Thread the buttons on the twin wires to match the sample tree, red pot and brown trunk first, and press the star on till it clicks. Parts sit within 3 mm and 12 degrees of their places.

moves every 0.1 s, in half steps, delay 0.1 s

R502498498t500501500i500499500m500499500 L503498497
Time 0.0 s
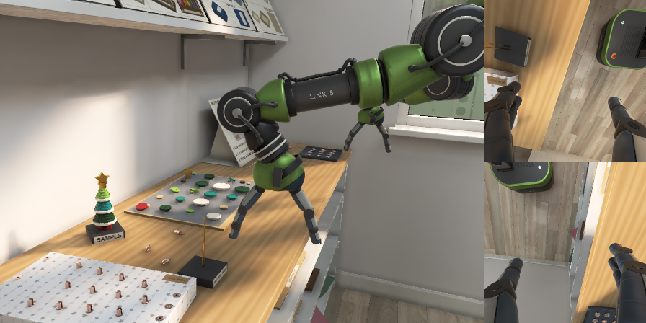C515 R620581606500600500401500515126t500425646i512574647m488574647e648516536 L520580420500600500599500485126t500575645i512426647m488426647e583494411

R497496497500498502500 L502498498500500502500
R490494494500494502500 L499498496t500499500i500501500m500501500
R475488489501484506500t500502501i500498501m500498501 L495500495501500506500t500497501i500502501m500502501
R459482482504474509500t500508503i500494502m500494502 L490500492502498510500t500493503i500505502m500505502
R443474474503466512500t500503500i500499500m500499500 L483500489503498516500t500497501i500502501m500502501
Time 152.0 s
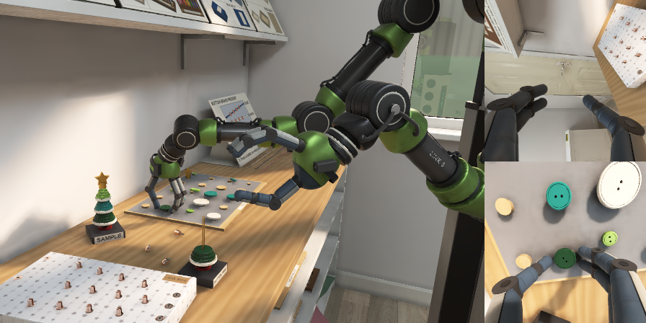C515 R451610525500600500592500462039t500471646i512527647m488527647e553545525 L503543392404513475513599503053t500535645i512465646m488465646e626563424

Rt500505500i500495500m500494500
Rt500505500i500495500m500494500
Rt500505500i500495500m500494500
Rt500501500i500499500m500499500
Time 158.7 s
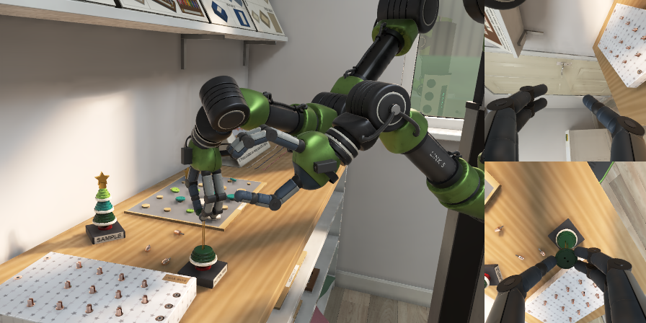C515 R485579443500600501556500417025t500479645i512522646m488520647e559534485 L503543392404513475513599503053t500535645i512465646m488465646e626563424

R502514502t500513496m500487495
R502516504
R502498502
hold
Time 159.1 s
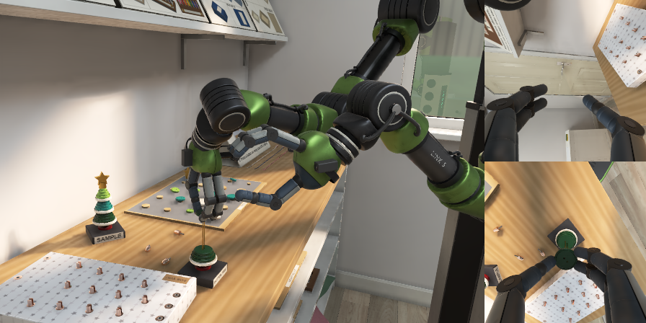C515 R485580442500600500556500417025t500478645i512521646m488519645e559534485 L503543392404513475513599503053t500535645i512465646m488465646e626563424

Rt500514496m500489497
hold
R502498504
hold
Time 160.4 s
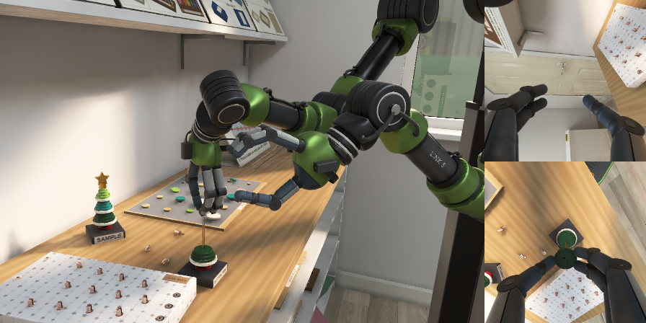C515 R485576443500600500556500417025t500478645i512521646m488519646e559534484 L503543392404513475513599503053t500535645i512465646m488465646e626563424

R498498498
R491500493
R487500489
R483500485
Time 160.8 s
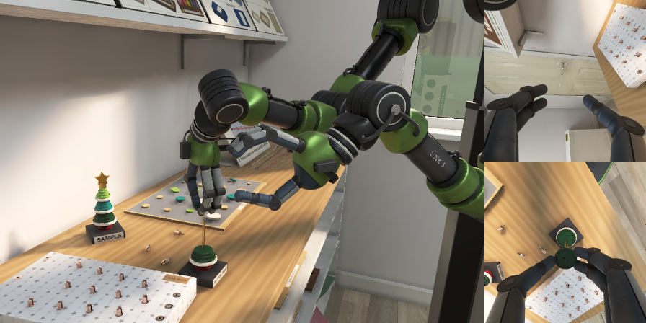C515 R484576442500600501556500417025t500478645i512521646m488519646e558533484 L503543392404513475513599503053t500535645i512465646m488465646e626563424

R485500487
R489500491
hold
Rt500515495
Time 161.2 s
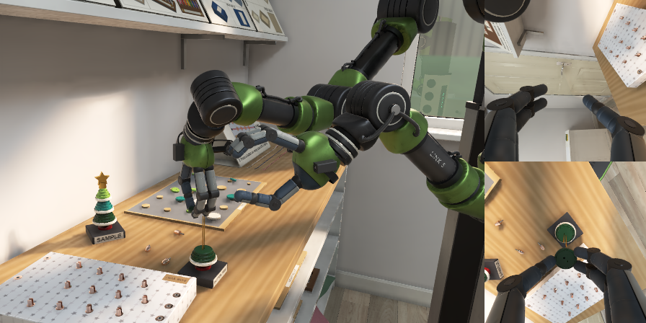C515 R481576440500600501556501417025t500478645i512521646m488519646e556529482 L503543392404513475513599503053t500535645i512465646m488465646e626563424

R500498502498500502500
hold
R502498502
hold
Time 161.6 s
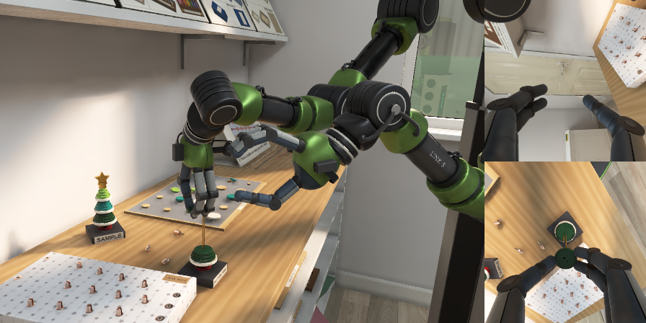C515 R481576439499600500556500417025t500478645i512521646m488519646e556529482 L503543392404513475513599503053t500535645i512465646m488465646e626563424

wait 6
R502498504
R506498506
R509498507
R513498509
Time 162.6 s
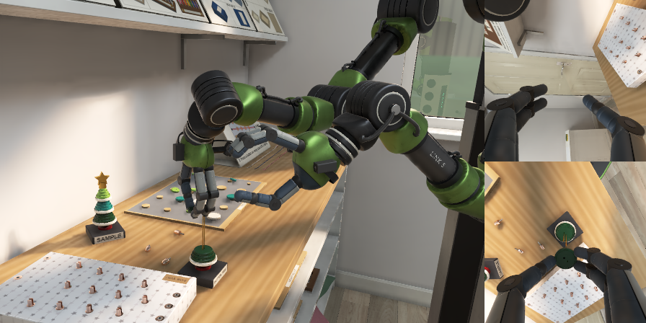C515 R481576440499600500556500417025t500478645i512521646m488519646e556530482 L503543392404513475513599503053t500535645i512465646m488465646e626563424

R513498509
R515498509500498498500
R513498509
R515498511
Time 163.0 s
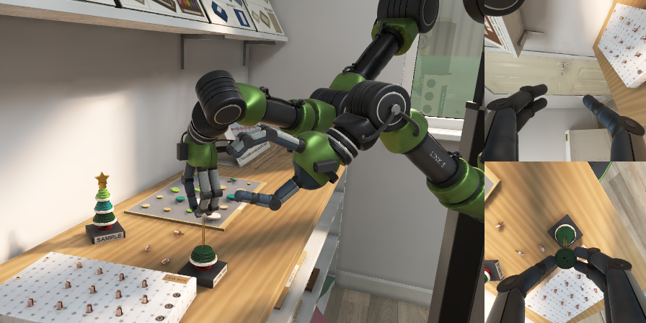C515 R483576441500600500557500418025t500478645i512521646m488519646e557532483 L503543392404513475513599503053t500535645i512465646m488465646e626563424

R513502511
R511506509
R506508506
R504510504
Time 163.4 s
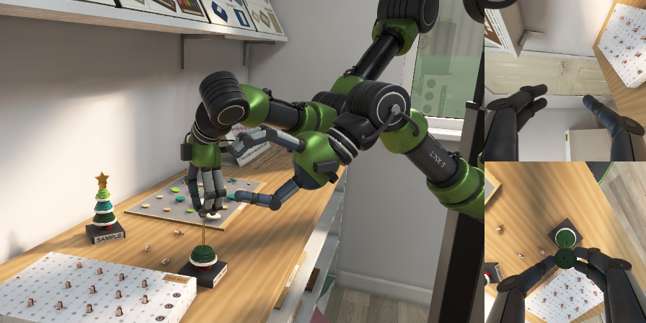C515 R485577442500600500557500418025t500478645i512521646m488519646e559534484 L503543392404513475513599503053t500535645i512465646m488465646e626563424

R502512502
R502514502
R502514502
R502514502
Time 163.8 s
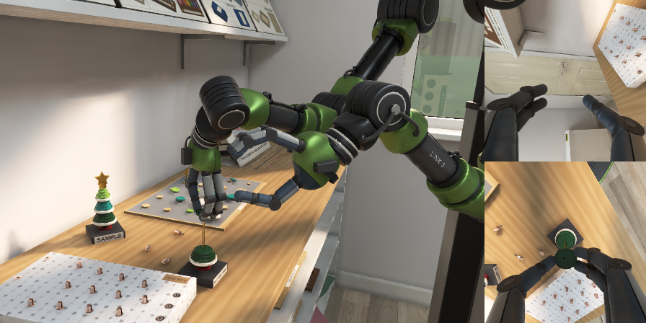C515 R485579442500600500557500418025t500478645i512521646m488519646e559534485 L503543392404513475513599503053t500535645i512465646m488465646e626563424

R502512502
R502510502
R502508502
hold
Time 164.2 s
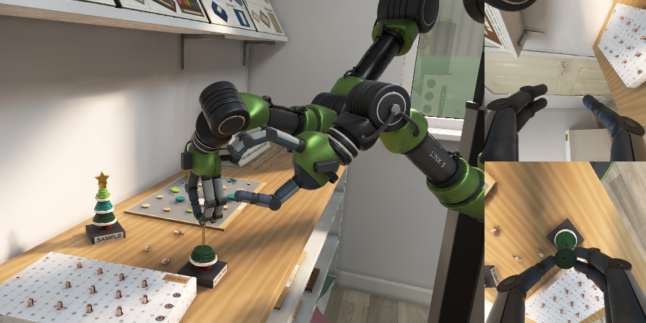C515 R485581442500600500557500418025t500478645i512521646m488519646e559534485 L503543392404513475513599503053t500535645i512465646m488465646e626563424

hold
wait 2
R502506502
R502516502
R502534502
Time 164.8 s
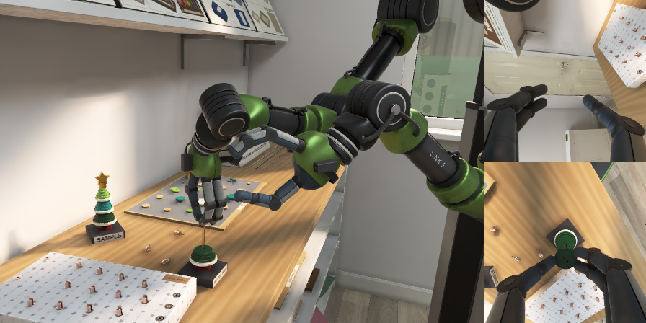C515 R485582442500600500557500418025t500478645i512521646m488519646e559535485 L503543392404513475513599503053t500535645i512465646m488465646e626563424

R502550502
R502562504t500516494m500490497
R502564504
R502554504
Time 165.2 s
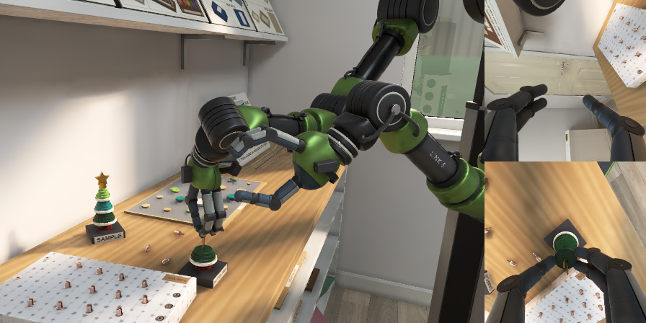C515 R485589442500600500557500418025t500478645i512521646m488519646e559535485 L503543392404513475513599503053t500535645i512465646m488465646e626563424

R502538502
R502522502
Rt500511497i500490497m500492498
Rt500504499i500496499m500497499
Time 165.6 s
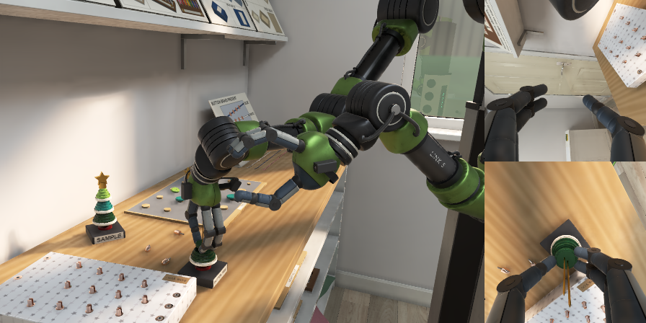C515 R485597442500600500557500418025t500478645i512521646m488519646e559535485 L503543392404513475513599503053t500535645i512465646m488465646e626563424

Rt500499500i500501500m500501500
Rt500498500i500502500m500502500
Rt500497500i500503500m500503500
Rt500497500i500503500m500504500
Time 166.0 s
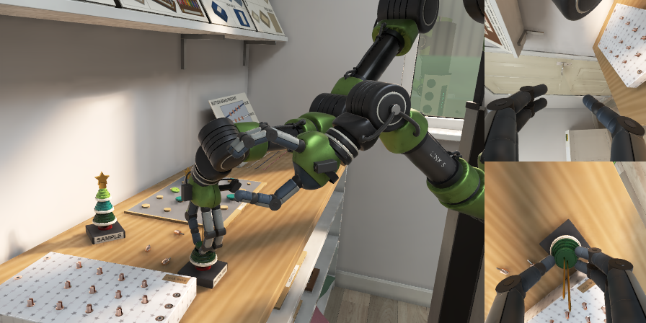C515 R485597442500600500557500418029t500476645i512523646m488521646e559535485 L503543392404513475513599503053t500535645i512465646m488465646e626563424

hold
Rm500504500
Rt500499500i500501500
Rt500499500
hold
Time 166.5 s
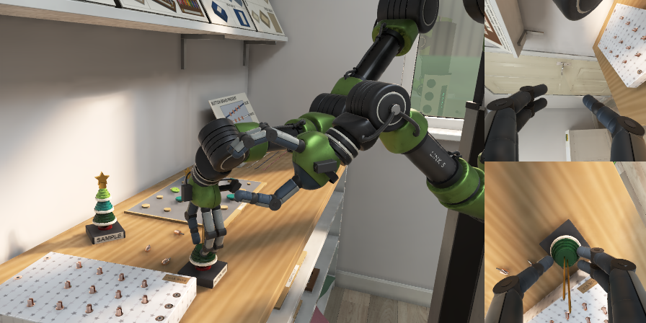C515 R485597442500600500557500418036t500473645i512526646m488526646e559535485 L503543392404513475513599503053t500535645i512465646m488465646e626563424

Rt500499500i500501500
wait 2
R502486502t500499500i500501500m500501500
R502470502t500496500i500503500m500504500
R502440502
R502414502t500496500i500504500m500504500
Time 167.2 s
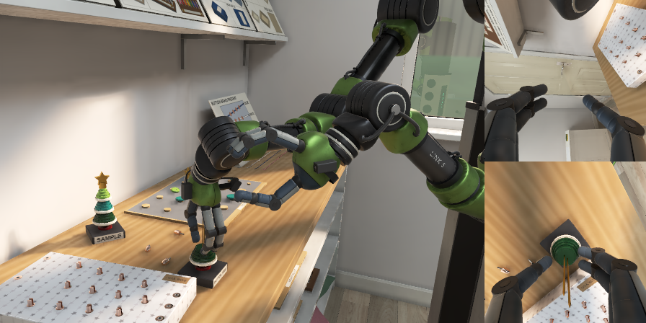C515 R485596442500600500557500418040t500471645i512528646m488528646e560535485 L503543392404513475513599503053t500535645i512465646m488465646e626563424

R502394502t500497500i500504500m500504500
R502386506t500500501i500501500m500501500
R500398528502504500500t500501500m500499500
R499420558502508500500t500504500i500496500m500496500
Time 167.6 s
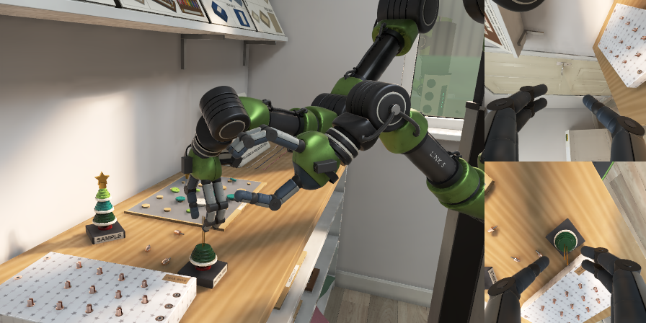C515 R485581442500600500557500418048t500467645i512532646m488532646e559535485 L503543392404513475513599503053t500535645i512465646m488465646e626563424

R493456595500512500500t500503499i500498500m500498500
R491490623500514500500t500507498i500495499m500495499
R491518637500516500500t500502500i500499500m500499500
R491538639500516500500t500503500i500498500m500498500
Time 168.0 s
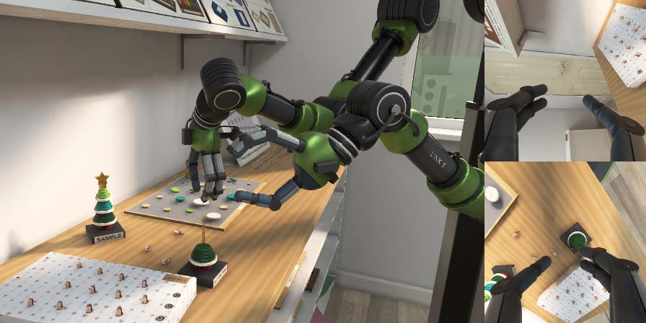C515 R484571454500600500553500415040t500471645i512529646m488529646e559538491 L503543392404513475513599503053t500535645i512465646m488465646e626563424

R491548639500516500500t500500501
R489554637502516500500t500498500i500501500m500501500
R489554637502516500500t500495500i500503500m500503500
R491556637502516500500t500495500i500504500m500504500
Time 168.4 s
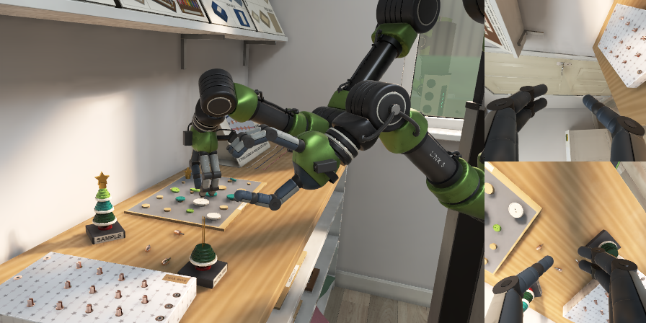C515 R482578477500600500545500411037t500473645i512527646m488527646e562546502 L503543392404513475513599503053t500535645i512465646m488465646e626563424

R491556639500518500500
R491556639500518500500t500497500i500503500m500503500
R489554637500518500500
R491554637500516500500t500498500i500502500
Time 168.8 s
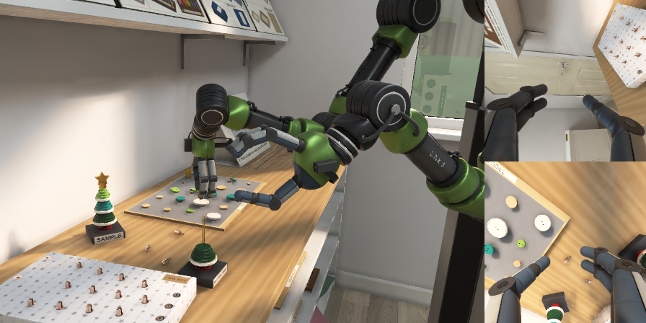C515 R479588499500600500536500407046t500468645i512531646m488531646e564550513 L503543392404513475513599503053t500535645i512465646m488465646e626563424

R491554637502516502500
R490554635502516502500t500498500i500502500m500502500
R490550629502516502500
R491546617500514500500
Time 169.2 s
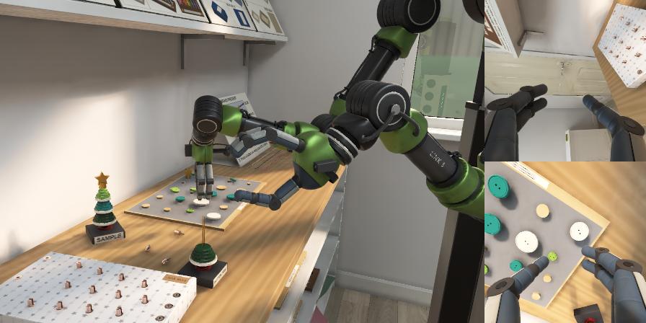C515 R477597521500600500527500404049t500466645i512533646m488533646e566553521 L503543392404513475513599503053t500535645i512465646m488465646e626563424

R495536591500510500500
R497526564500508502500
R499514536
hold
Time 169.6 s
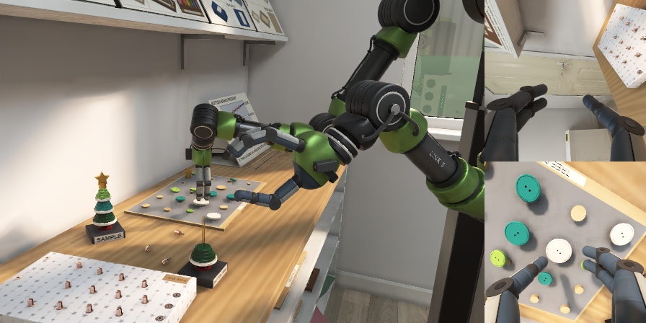C515 R476603537500600500521500402052t500465645i512534646m488534646e565553527 L503543392404513475513599503053t500535645i512465646m488465646e626563424

hold
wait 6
R502498498
hold
hold
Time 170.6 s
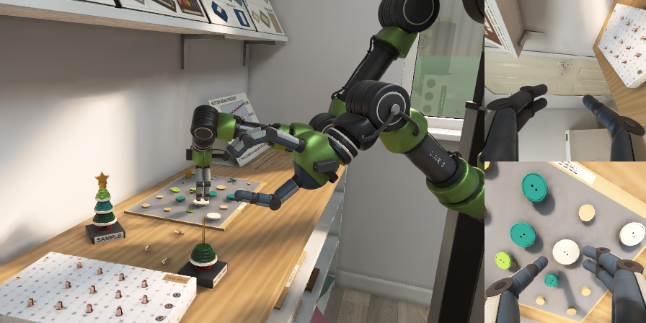C515 R476604539500600500520500402052t500465645i512534646m488534646e565553528 L503543392404513475513599503053t500535645i512465646m488465646e626563424

hold
R502504500
R504510500
R504522498
R504528498500500498500
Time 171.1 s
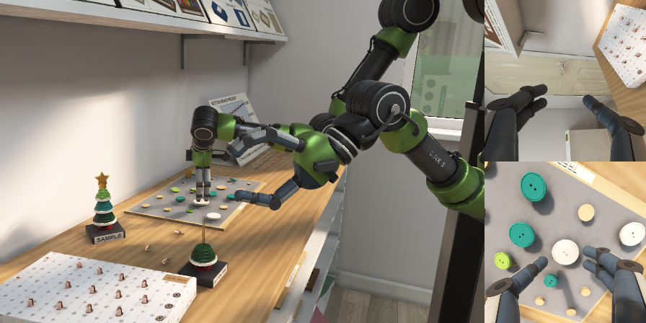C515 R476605539500600500520500402052t500465645i512534646m488534646e566553527 L503543392404513475513599503053t500535645i512465646m488465646e626563424

R502528498
R502522500
hold
R502506500
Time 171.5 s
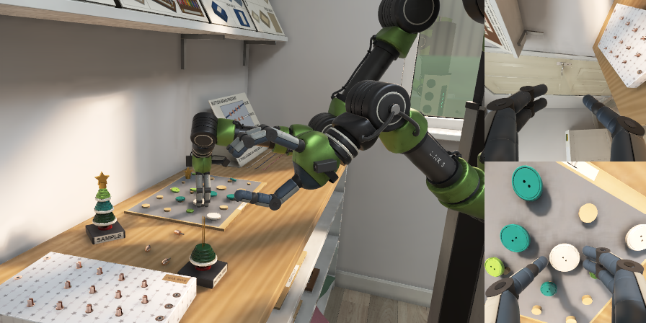C515 R476609538501600500520500402052t500465645i512534646m488534646e565553527 L503543392404513475513599503053t500535645i512465646m488465646e626563424

hold
hold
Rt500504501i500496501m500496501
hold
Rt500505500i500496500m500495500
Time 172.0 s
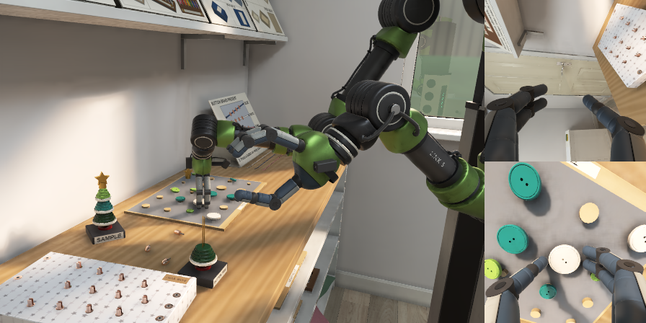C515 R476610538501600500520500402051t500466645i512533646m488533646e565553527 L503543392404513475513599503053t500535645i512465646m488465646e626563424

Rt500505500i500495500m500495500
Rt500506500i500494500m500494500
Rt500501500i500499500m500499500
Rt500506498i500496499m500495499
Rt500513496i500491497m500490497
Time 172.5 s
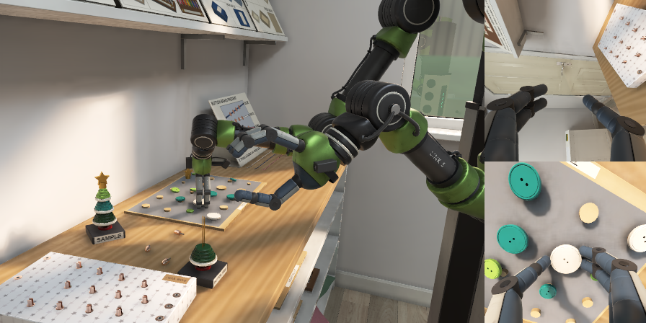C515 R476610538501600500520500402043t500470646i512529647m488530647e565553527 L503543392404513475513599503053t500535645i512465646m488465646e626563424

Rt500518494i500487496m500486496
Rt500516495
Rt500516495i500487497m500486496
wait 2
R502486500
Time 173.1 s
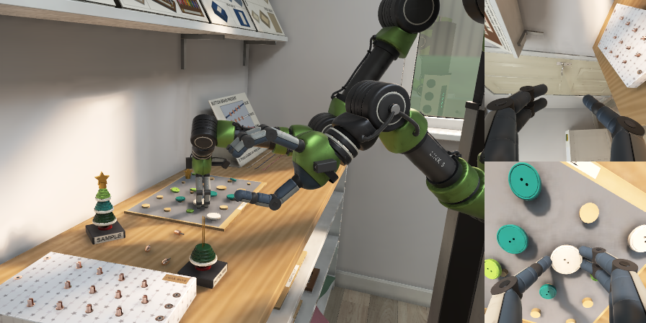C515 R476610538501600500520500402040t500472645i512528646m488529647e565553527 L503543392404513475513599503053t500535645i512465646m488465646e626563424

R502472496500498502500
R504456470500496502500
R505448439500494502500
R507444403500490500500
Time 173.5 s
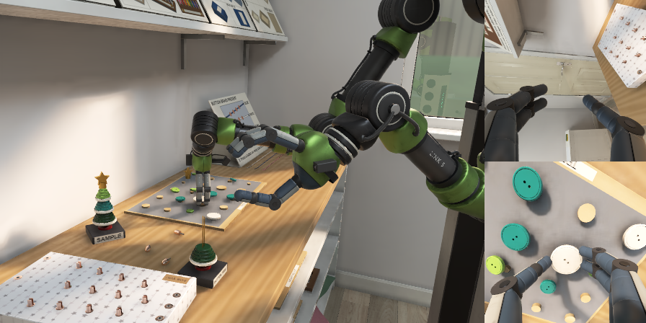C515 R476607537500600500520500402040t500472645i512528646m488529647e566553527 L503543392404513475513599503053t500535645i512465646m488465646e626563424

R507444381500488500500
R506446367500486500500
R507448361500486500500
R507450359500486500500
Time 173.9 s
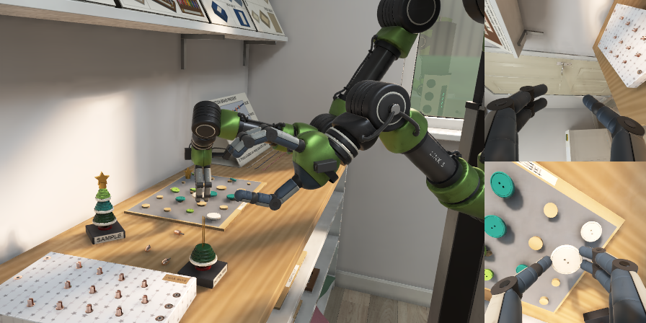C515 R477598520499600500526501404040t500472645i512528646m488529647e566552521 L503543392404513475513599503053t500535645i512465646m488465646e626563424

R507450359498486498500
R509450361498486498500
R507448361498486500500
R509448361500486500500
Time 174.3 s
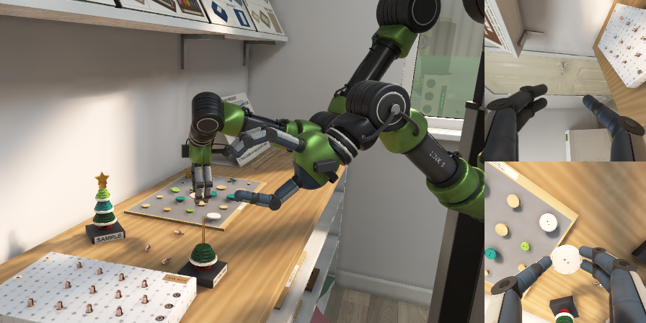C515 R477590497500600500534500406040t500472645i512528646m488529647e563549512 L503543392404513475513599503053t500535645i512465646m488465646e626563424

R507448361500486500500
R507448361500486500500
R507450361498486500500
R509452361498486500500
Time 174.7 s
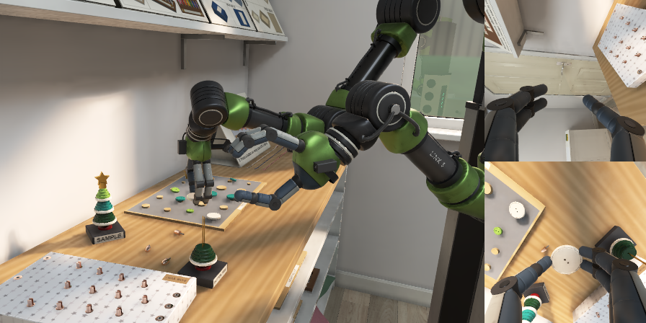C515 R478582475500600501541501409040t500472645i512528646m488529647e559543501 L503543392404513475513599503053t500535645i512465646m488465646e626563424

R509456361498486500500
R508468367498486500500
R509482379500486500500
R507498407
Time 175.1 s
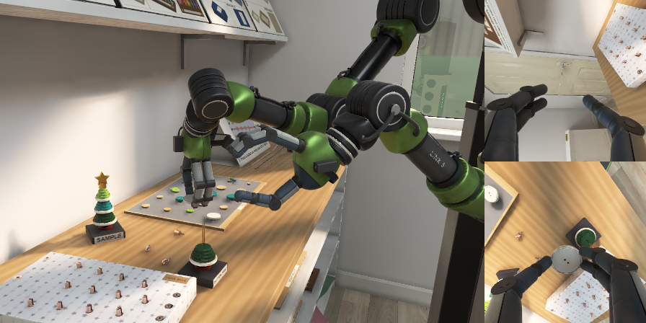C515 R479575452500600500548501412040t500472645i512528646m488529647e556534488 L503543392404513475513599503053t500535645i512465646m488465646e626563424

R505508437498494500500
R504510468498496500500
hold
hold
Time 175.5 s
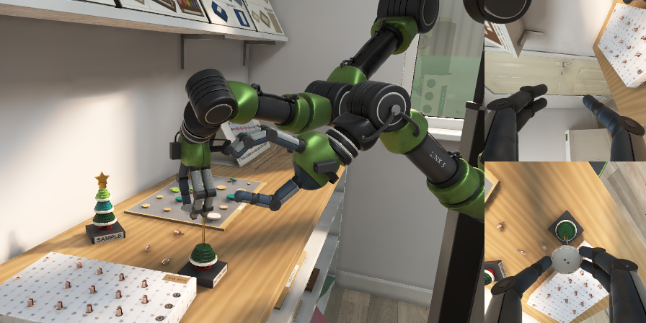C515 R480576439500600501552501415040t500472645i512528646m488529647e554527481 L503543392404513475513599503053t500535645i512465646m488465646e626563424

R502498500
hold
hold
hold
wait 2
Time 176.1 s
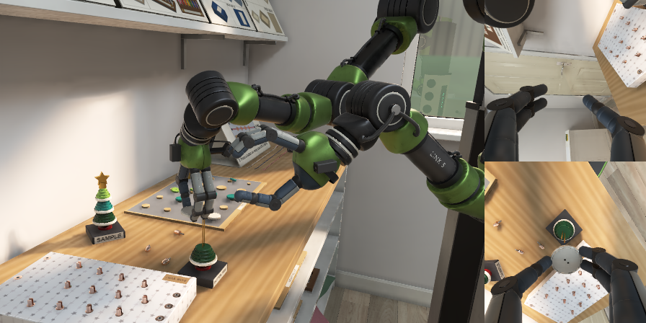C515 R480576439500600500553500415040t500472645i512528646m488529647e554527481 L503543392404513475513599503053t500535645i512465646m488465646e626563424

hold
hold
R502498504
R502498506
hold
R502498504
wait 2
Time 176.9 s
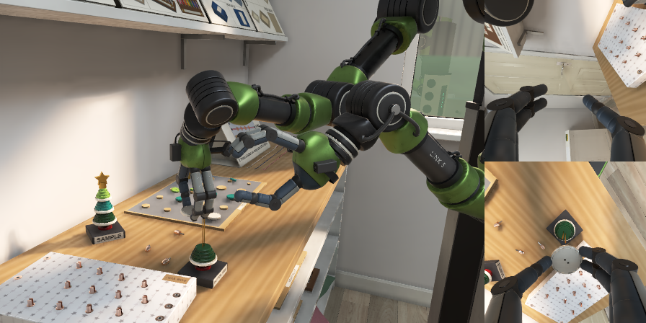C515 R480576439500600500553500415040t500472645i512528646m488529647e554527481 L503543392404513475513599503053t500535645i512465646m488465646e626563424

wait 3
R504498504
R506498506
R511498507
R513498509
R515498511500502500500
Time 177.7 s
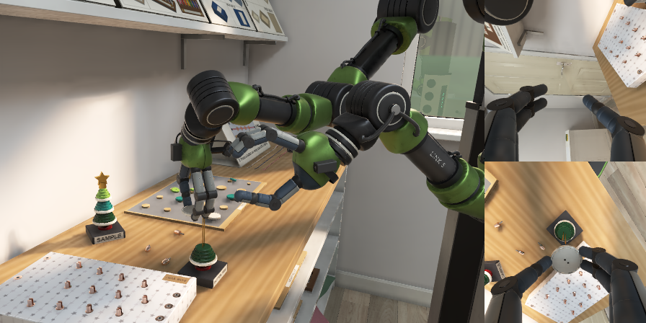C515 R481576439500600500553500415040t500472645i512528646m488529647e555528481 L503543392404513475513599503053t500535645i512465646m488465646e626563424

R515500511
R513498511
R515500511
R515498511
